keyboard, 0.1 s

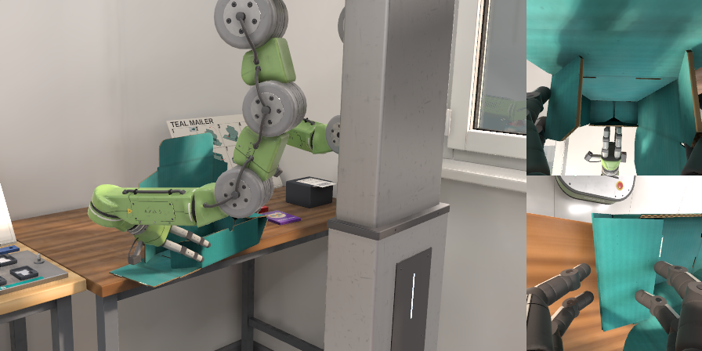R -49 447 1643, -25 92 -29, -52 -38 -76, 71, tips 18 -34 147, 18 53 148, -18 33 146, -18 -34 146. L -198 480 1429, 48 56 68, -82 0 57, 126, tips 18 91 134, 18 -77 143, -18 -82 141, -18 85 139. Base. Camera 1324, 0 21 98, 100 -2 0

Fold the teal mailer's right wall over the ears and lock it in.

R> a2 f3 s1 k4 j3 x17 index 0 -3 0 middle 0 1 0 L> x1 index 0 -2 -1 middle 0 -2 -1 ring 0 2 -1
